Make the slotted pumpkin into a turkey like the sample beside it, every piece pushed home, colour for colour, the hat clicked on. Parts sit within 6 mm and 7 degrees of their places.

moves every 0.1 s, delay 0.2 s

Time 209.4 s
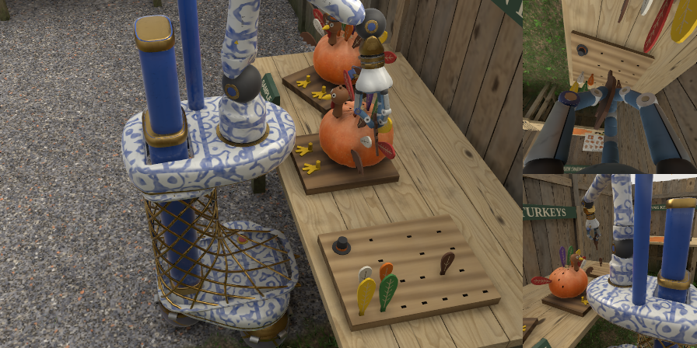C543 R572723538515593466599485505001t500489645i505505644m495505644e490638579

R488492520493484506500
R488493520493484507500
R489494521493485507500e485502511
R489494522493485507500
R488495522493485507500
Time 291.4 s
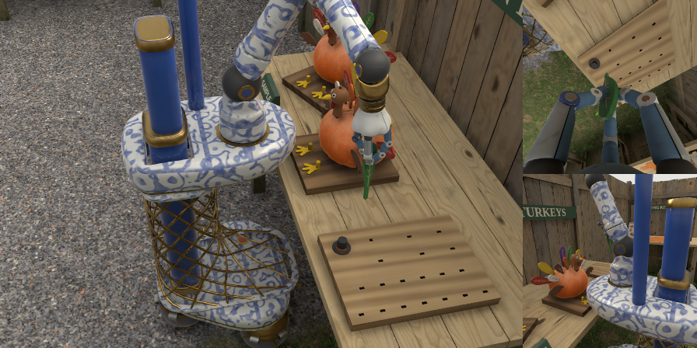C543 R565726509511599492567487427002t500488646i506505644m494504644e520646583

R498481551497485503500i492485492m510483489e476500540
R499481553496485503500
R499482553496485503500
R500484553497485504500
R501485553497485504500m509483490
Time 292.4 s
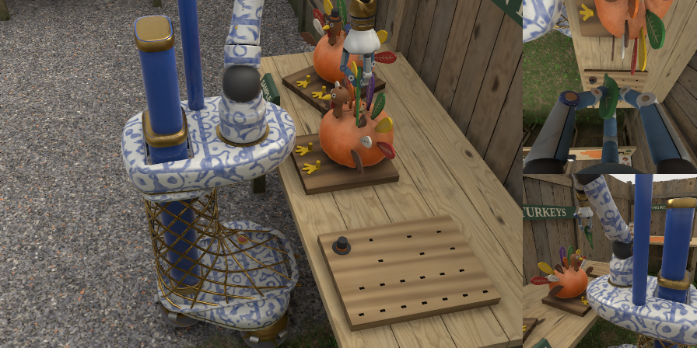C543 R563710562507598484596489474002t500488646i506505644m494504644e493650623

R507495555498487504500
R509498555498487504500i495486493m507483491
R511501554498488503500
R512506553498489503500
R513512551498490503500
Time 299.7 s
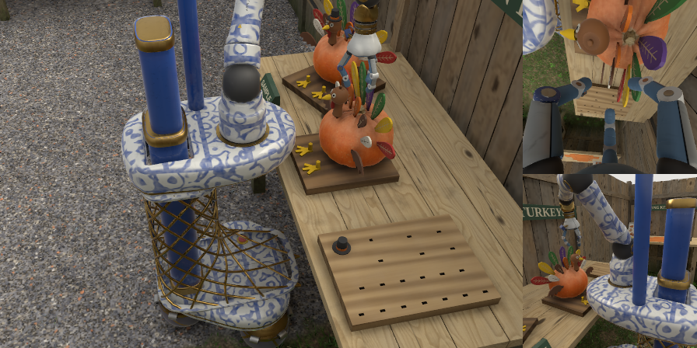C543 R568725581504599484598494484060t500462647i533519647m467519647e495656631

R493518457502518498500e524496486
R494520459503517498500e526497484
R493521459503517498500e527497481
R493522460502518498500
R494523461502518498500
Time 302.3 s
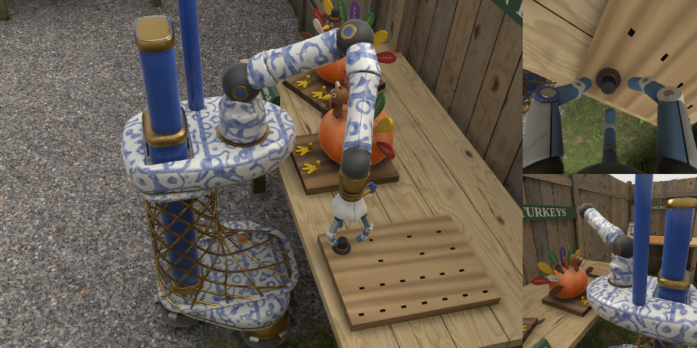C543 R555789498500600500522500402060t500462647i533519647m467519647e556681566

R499522501t500513500i489494500m510494500
R500518500t500513500i489494500m510494500
R500510500t500511500i489494500m511494500
R500503500t500508497i490495496m510494496
Rt500502500i498499500m501499500
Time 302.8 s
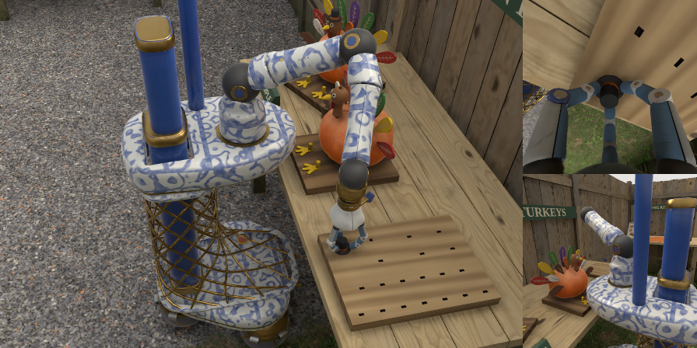C543 R555798499500600500522500402032t500477647i521512647m479512647e558685563

Rt500509496i490494495m510494495
Rt500518492i479488489m521488489
Rt500526485i469482478m532482478
hold
Rt500523487i471484480m529483480
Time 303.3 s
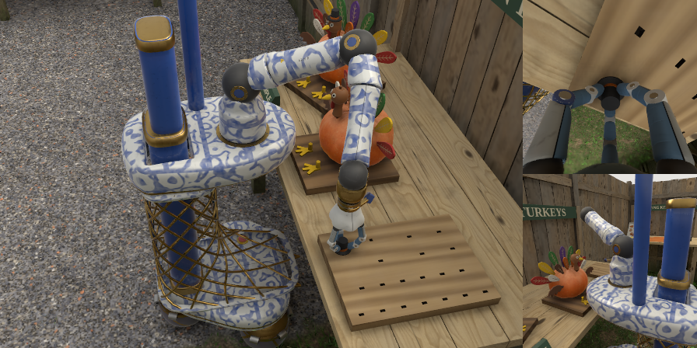C543 R555798499501600500522499402023t500482646i517510646m482510646e558686563

R500496500t500522488i472484481m528483481
R500492500i473485482m527483482
R500488500t500521489
R500485500
R500484500e498493506
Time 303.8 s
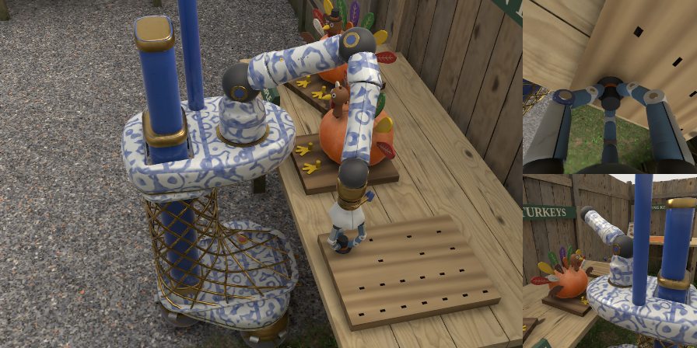C543 R555796499500600500522499403022t500482646i517510646m482511646e558684563

R500486501e499495506
R500492500i474485483m526484482
R500497500
hold
hold
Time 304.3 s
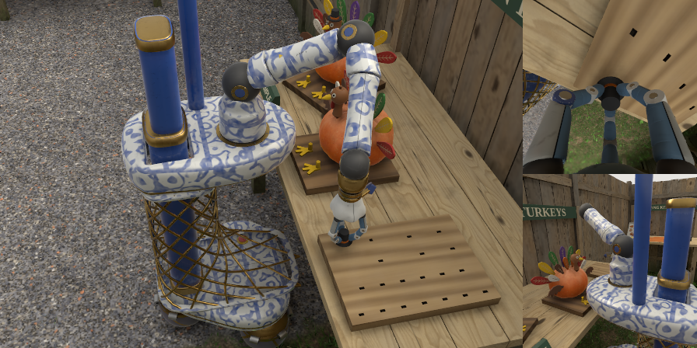C543 R555790499501600500522499402022t500482646i517510646m482510646e557681566

hold
R503489502500497500500
R507477505500493500500
R512468510500488501500
R515463515500485501500
R514461519501483500500e485477524
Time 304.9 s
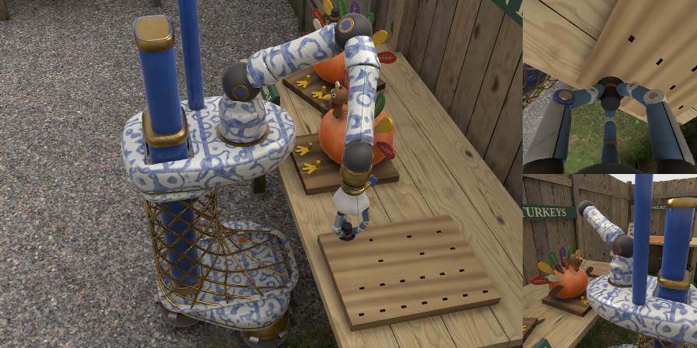C543 R557783500500600499529499404022t500482646i517510646m482510646e555678568

R510460522502482499500e481476523
R503459523502482499500e475473522
R496458525501483499500e470470522
R494460529500483500500e466471525
R496463532499482501500t500520490i474486483e464474527
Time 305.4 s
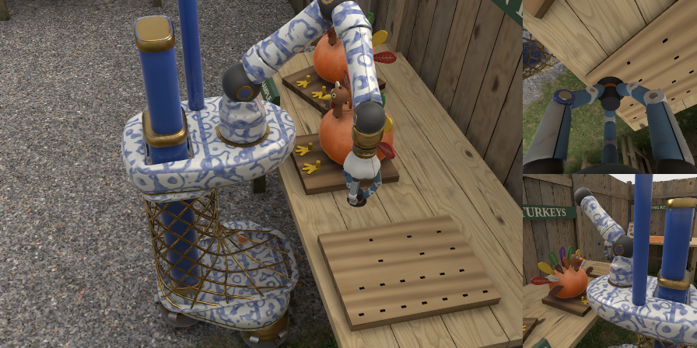C543 R561761512501600501559500419022t500482646i517510646m482510646e545664581

R502468536499482501500e464479528
R507472540499482500500e465484528
R509476543499482500500
R509479546499482501500t500520489i474487483m526484483
R509482547499482501500
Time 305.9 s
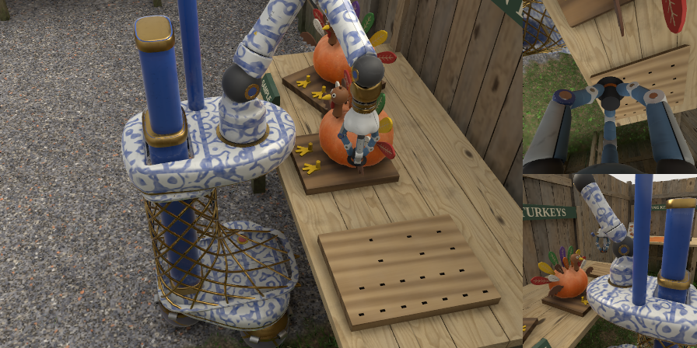C543 R561744529502600499580498441022t500482646i517510646m482510646e525651596

R507483549500482501500e471496523
R504484550500482501500
R502485550500482501500
R499487550501482501500
R495488550501482502500
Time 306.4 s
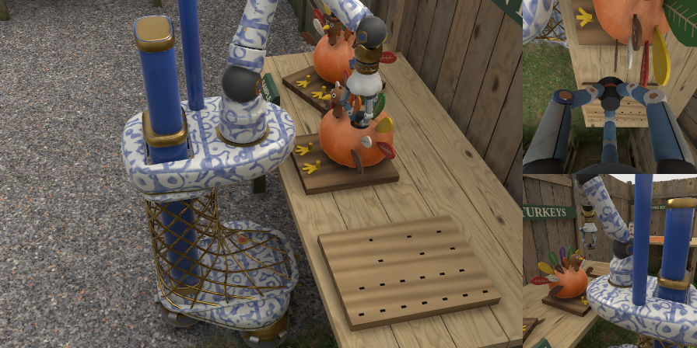C543 R565733558502600497597498475022t500482646i517510646m482510646e507647610

R491489550501482502500
R489490549502482502500
R487491544502484502500e474506515
R486494538502486502500
R489498527501490502500
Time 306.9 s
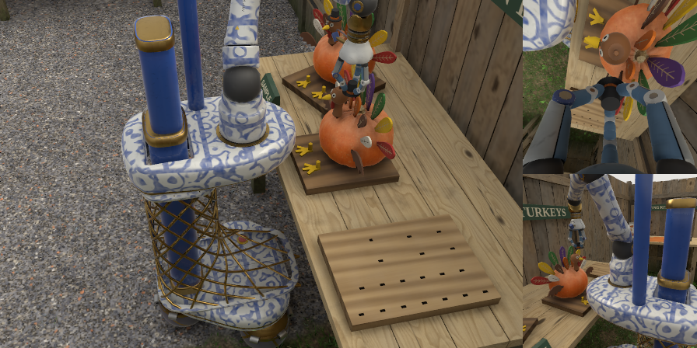C543 R561726585500600498600501509022t500482646i517510646m482510646e491648620

R493500515501494501500
R498500507
R499500504501499501500
hold
Rt500521489i474486483m527484482
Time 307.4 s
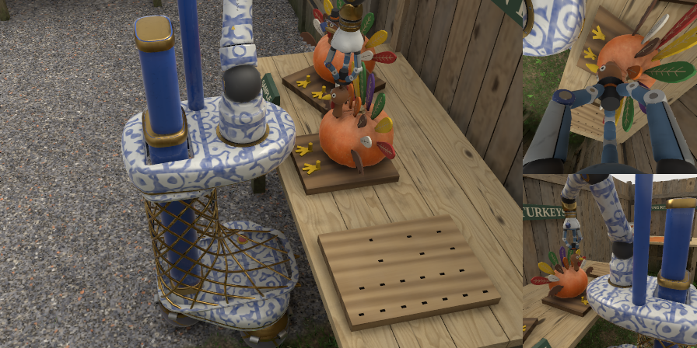C543 R557725595498600499598502522022t500482646i517510646m482510646e482651624

hold
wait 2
R499505498501500499500
R497509496502500498500
R498508497
R499507499
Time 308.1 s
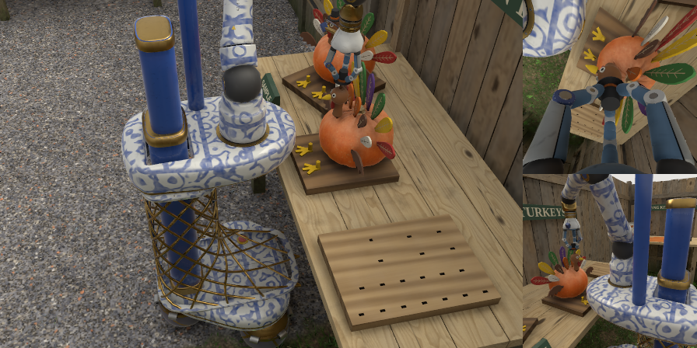C543 R557726595498600500597502522022t500482646i517510646m482510646e483650623

R500507500
R500506500
R500505500
R500506500
R500508500
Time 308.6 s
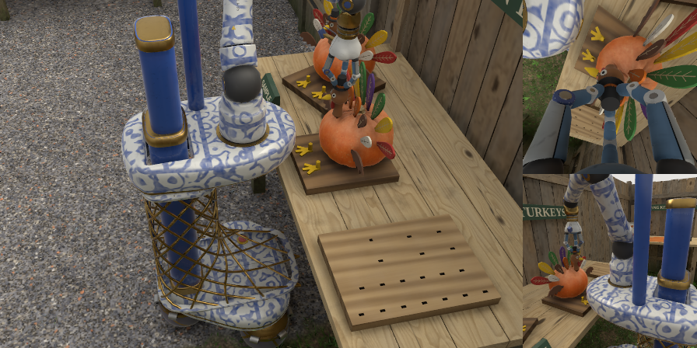C543 R556730595499600501597501522022t500482646i517510646m482510646e483650623

R500510501t500522488i474485483
R500510501i473484482m529484481
Rt500523487i472483481m530483479
Rt500525486i471482480m532482478
Rt500525485i470482479m532481477
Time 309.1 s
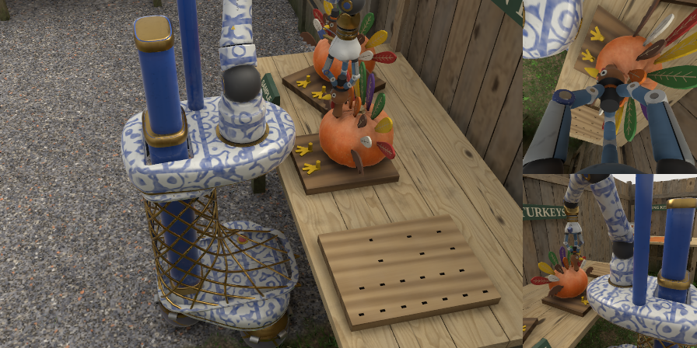C543 R556731595500600501597500522022t500483646i516510644m482510646e483650623

Rm533481476
hold
Rt500526485i469482478
Ri468481477m534480474
Rt500527484
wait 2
R500502500
R500495500499500500500
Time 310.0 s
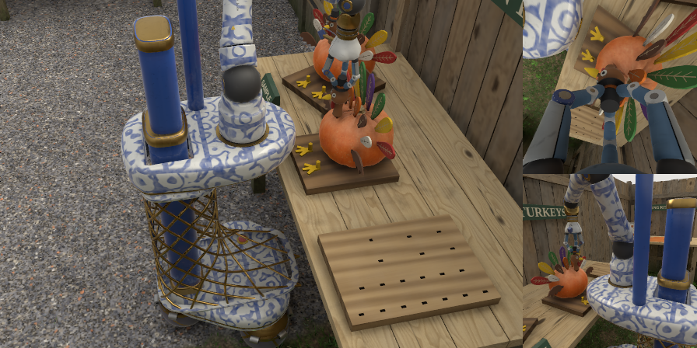C543 R556731595500600501597500522022t500483645i516510644m482510646e483650623

R501491501496500500500
R500489501494500500500
R499492501495500500500t500526484m533481475
R500495501497500500500
R500498500498500500500t500525485i469482477m532481476
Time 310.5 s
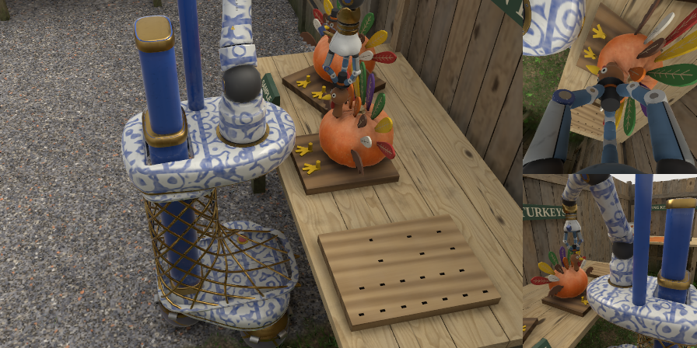C543 R556727595499600496597501522022t500483645i516510645m482510646e481652625

hold
hold
hold
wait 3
R500503500502500499500
R499506500504500499500
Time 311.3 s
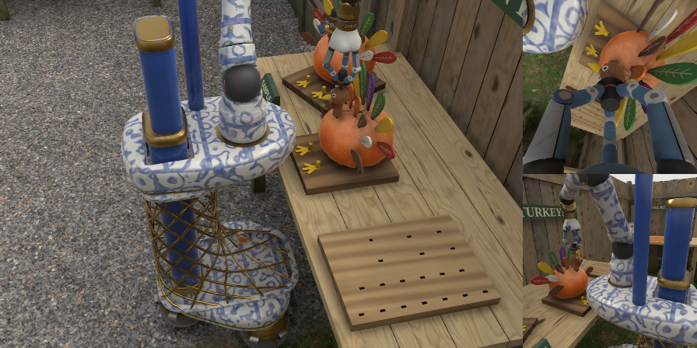C543 R556726595500600493597502522022t500483645i516510645m482510646e480653627

R499507500
R500507500501500499500
R500507500
R500507500
R501506500
